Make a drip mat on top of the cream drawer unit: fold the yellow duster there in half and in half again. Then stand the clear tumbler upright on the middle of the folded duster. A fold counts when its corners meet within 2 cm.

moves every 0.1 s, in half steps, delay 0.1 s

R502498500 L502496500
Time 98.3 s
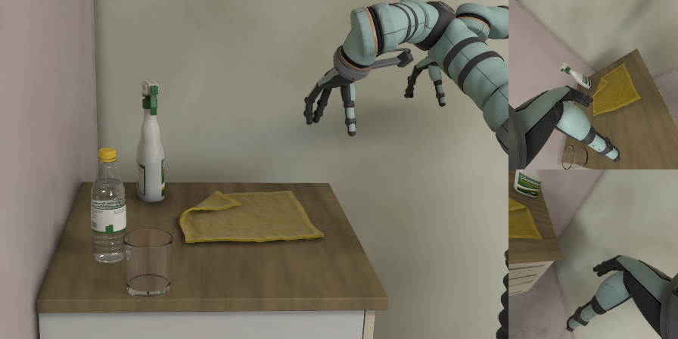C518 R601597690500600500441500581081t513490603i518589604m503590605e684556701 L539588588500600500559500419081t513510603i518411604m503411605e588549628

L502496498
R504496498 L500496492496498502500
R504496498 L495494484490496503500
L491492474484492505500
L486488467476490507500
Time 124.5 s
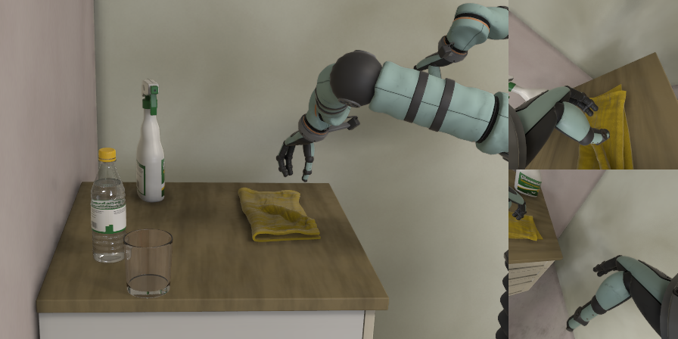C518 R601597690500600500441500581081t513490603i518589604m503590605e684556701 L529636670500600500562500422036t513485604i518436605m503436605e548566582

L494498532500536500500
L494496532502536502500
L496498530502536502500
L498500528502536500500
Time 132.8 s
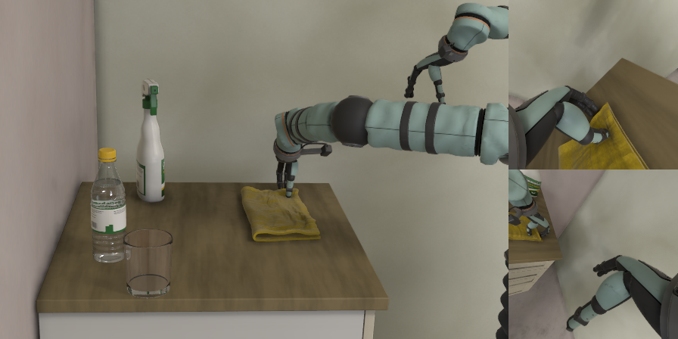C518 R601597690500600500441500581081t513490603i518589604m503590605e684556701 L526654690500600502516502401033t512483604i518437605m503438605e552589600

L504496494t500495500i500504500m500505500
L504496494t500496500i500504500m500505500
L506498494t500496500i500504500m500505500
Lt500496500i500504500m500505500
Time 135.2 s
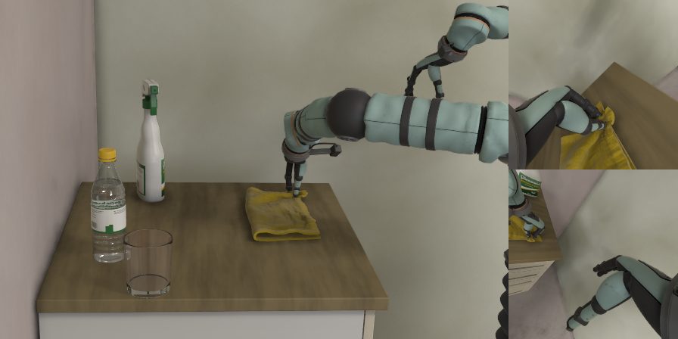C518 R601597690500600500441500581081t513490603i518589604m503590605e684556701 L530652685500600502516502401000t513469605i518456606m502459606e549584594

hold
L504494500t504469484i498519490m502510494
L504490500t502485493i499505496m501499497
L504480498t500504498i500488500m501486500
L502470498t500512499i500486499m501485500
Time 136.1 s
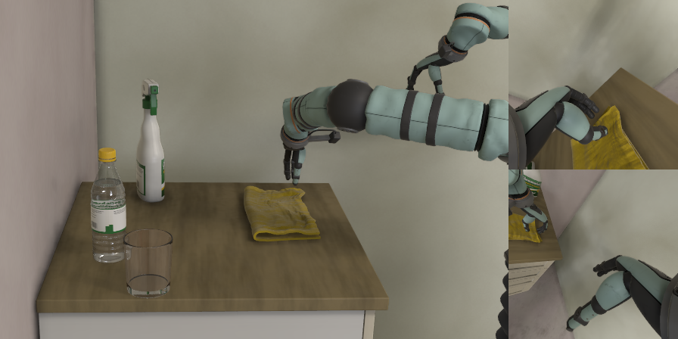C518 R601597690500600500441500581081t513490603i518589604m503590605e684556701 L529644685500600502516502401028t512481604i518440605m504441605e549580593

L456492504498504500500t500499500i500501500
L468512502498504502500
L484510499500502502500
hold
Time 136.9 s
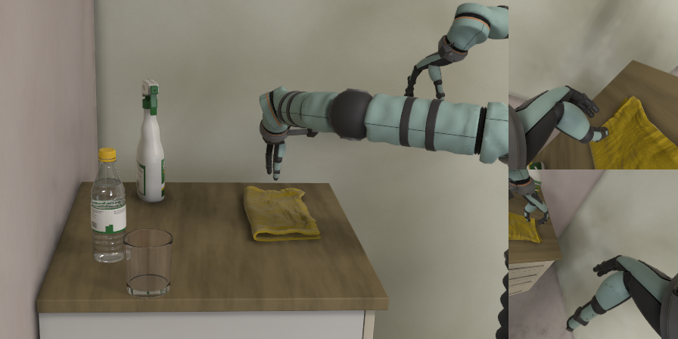C518 R601597690500600500441500581081t513490603i518589604m503590605e684556701 L518642686500600501512501401029t512481605i518440605m503440605e550585597

L505524490
L507550482
L505554484
L503544490
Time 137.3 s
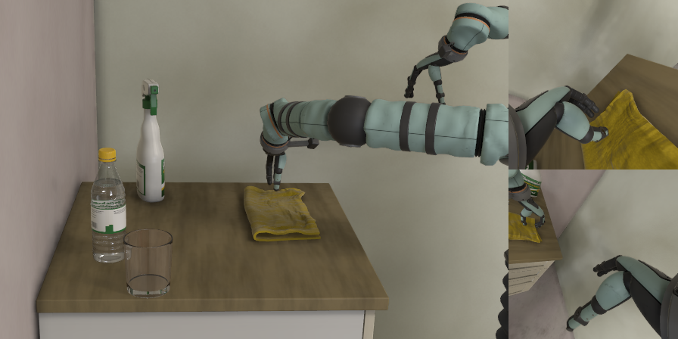C518 R601597690500600500441500581081t513490603i518589604m503590605e684556701 L519651684500600501512501401029t512481605i518440605m503440605e550590596

L504524496
hold
Lm500501500
L504502500
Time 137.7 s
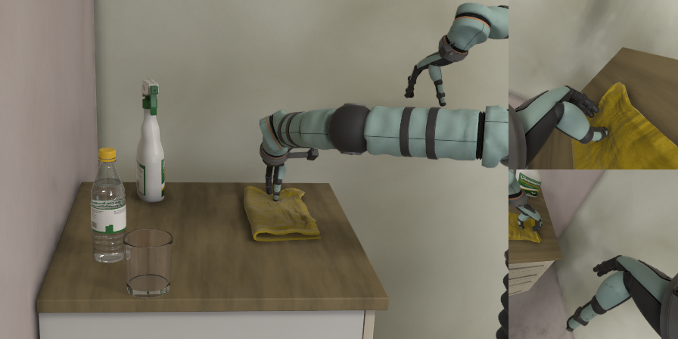C518 R601597690500600500441500581081t513490603i518589604m503590605e684556701 L519654684500600501512501401028t512481604i518441605m503440605e550591596

Lt500498500i500502500m500503500
L504502496t500495500i500504500m500505500
L504502494
L506500492t500495500i500504500m500505500
L506502492t500495500i500504500m500505500
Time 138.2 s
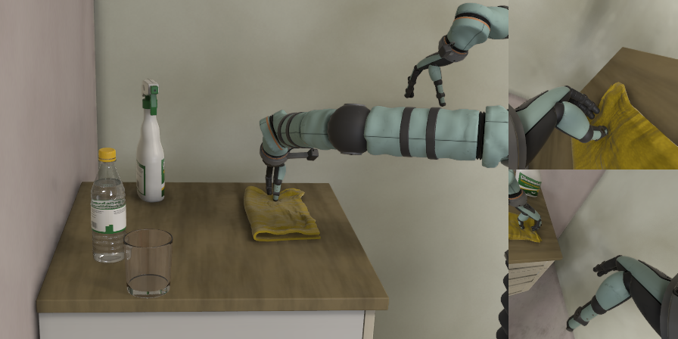C518 R601597690500600500441500581081t513490603i518589604m503590605e684556701 L519654683500600501512501401021t512478605i518444605m503444605e549591595

L504502492t501496500i500504500m500505500
L504500492t501495500i500504500m500505500
L504502492t501495500i500504500m500505500
L504502492t500496500i500504500m500505500
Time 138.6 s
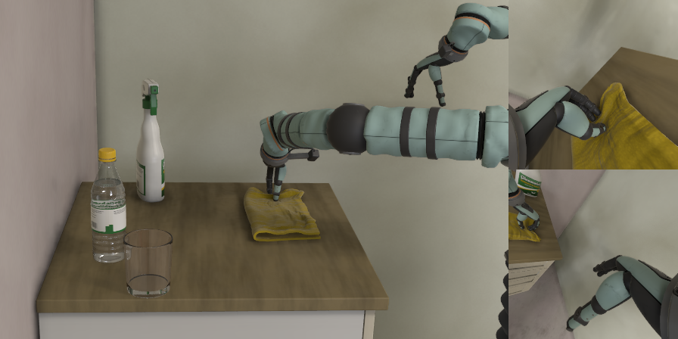C518 R601597690500600500441500581081t513490603i518589604m503590605e684556701 L519654682500600501512501401012t512473604i518448605m503449605e549591594

L506502492t500495500i500505500m500505500
L505502490t500495500i500506500m500506500
Lt501494500i500506500m500506500
Lt501493499i500508499m500501499
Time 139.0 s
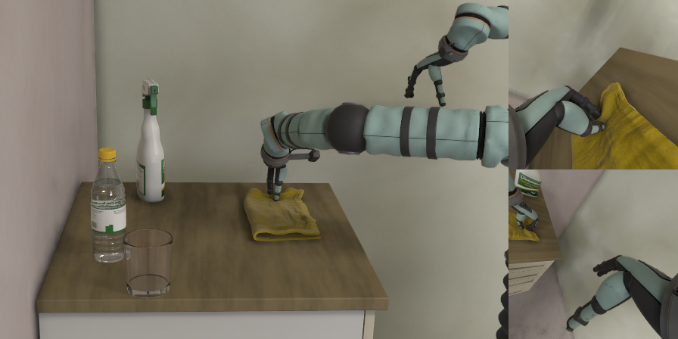C518 R601597690500600500441500581081t513490603i518589604m503590605e684556701 L519654681500600502512502401006t512471605i518451606m503453607e548590592

Lt501497499i500509498
Lt501490497m500506497
Lt503478492i498514494m501510496
L504500496t504467484i497521489m501513494
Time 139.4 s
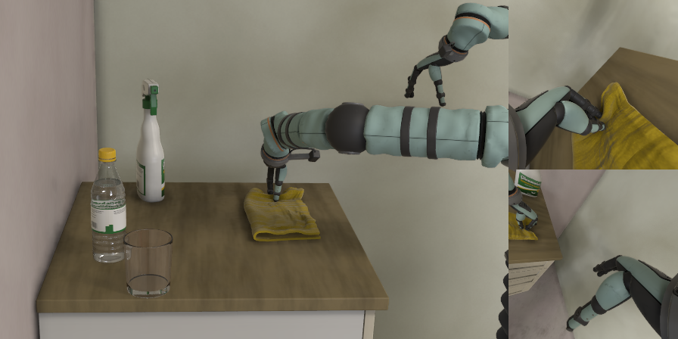C518 R601597690500600500441500581081t513490603i518589604m503590605e684556701 L519654680500600502512502401005t512471606i518454607m503453606e548590592

L504484494500500500500t505464481i498523487m501514493e500486500
L503464490
L505440482502500500500
L509428473504500500500i498522488
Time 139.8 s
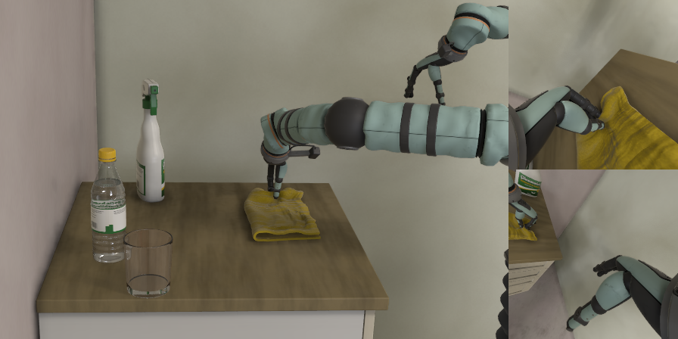C518 R601597690500600500441500581081t513490603i518589604m503590605e684556701 L519651679500600502512502401001t512469605i518455606m504454606e548587590

L510420459508500502500
L509418445510500501500
L510428431510500501500
L514446419512502501500
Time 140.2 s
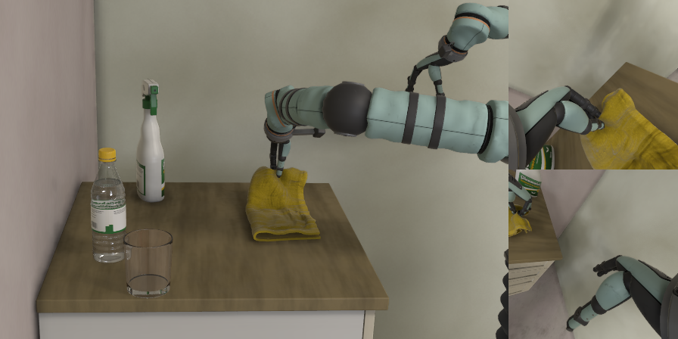C518 R601597690500600500441500581081t513490603i518589604m503590605e684556701 L520633669499600508513508401001t512468605i518455606m504454606e545575571

L515476409516502501500
L515506405516500501500e515490405
L513534415514500501500i498523488
L510558429510500499500
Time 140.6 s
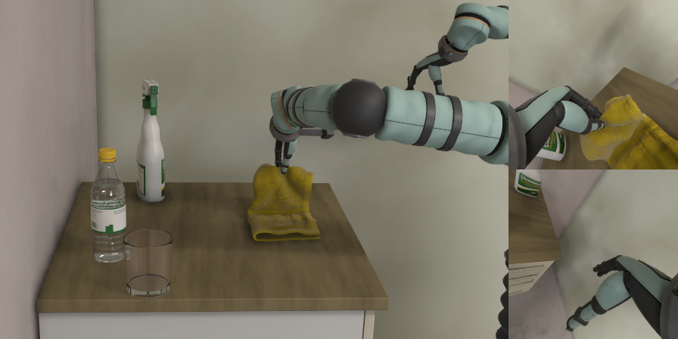C518 R601597690500600500441500581081t513490603i518589604m503590605e684556701 L522629652497598518512519402001t512468605i518455606m504454606e547572554

L507568448508500500500
L506566466506500500500
L507556478
L505544488502500500500
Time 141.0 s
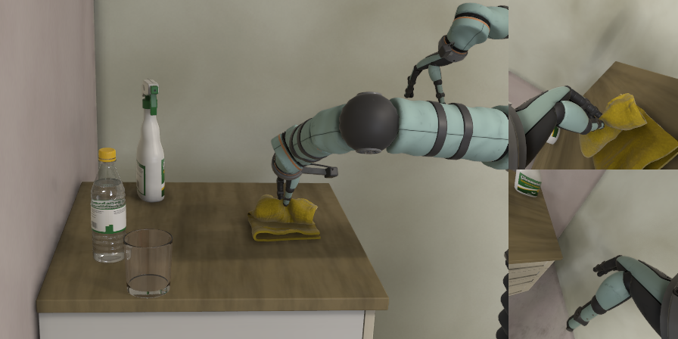C518 R601597690500600500441500581081t513490603i518589604m503590605e684556701 L523645640497597525512525404001t512468605i518455606m504454606e549578544

L506522494
L504506498
hold
hold
